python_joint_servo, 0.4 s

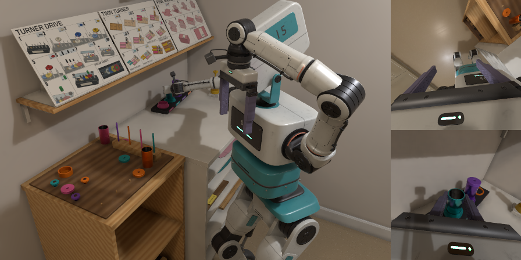R joints 99 123 -111 83 15 -56 -88, 87 -945 98, -12 -92 -39, -99 12 0, 49. L joints 162 29 -108 91 -27 109 -117, 275 132 425, 0 0 -100, 0 -100 0, 128. Torso joints 318. Base. Camera 755 893 876, -37 -80 -48, -91 42 0
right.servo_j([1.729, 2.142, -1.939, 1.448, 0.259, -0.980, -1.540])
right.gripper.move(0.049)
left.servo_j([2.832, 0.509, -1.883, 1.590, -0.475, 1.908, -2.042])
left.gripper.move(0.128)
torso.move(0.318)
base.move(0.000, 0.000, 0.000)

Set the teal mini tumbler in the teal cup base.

right.servo_j([1.727, 2.141, -1.935, 1.449, 0.263, -0.981, -1.543])
right.gripper.move(0.068)
